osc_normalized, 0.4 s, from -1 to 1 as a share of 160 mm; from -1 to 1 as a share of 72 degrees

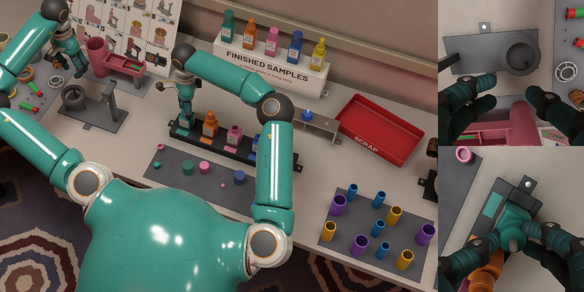R 490 136 107, 0 1 -100, 87 50 1, 19, tips 0 -18 145, 12 18 147, -12 18 146. L 456 482 183, 0 0 -100, 17 99 0, 28, tips 0 23 146, 12 -22 147, -12 -22 146. Base. Camera -477 -301 1520, 52 18 -84, 35 -94 2

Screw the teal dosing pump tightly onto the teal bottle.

[0.003, 0.017, -0.005, -0.013, 0.002, -0.698, 0.94, 0.000, 0.000, 0.000, 0.000, 0.000, 0.000, 0.000, 0.000, 0.000, 0.000, 0.000, 0.000, 0.000, 0.000, 0.000, 0.55, 0.000, 0.000, 0.000, 0.000, 0.000, 0.000, 0.000, 0.000, 0.000, 0.000, 0.000, 0.000]
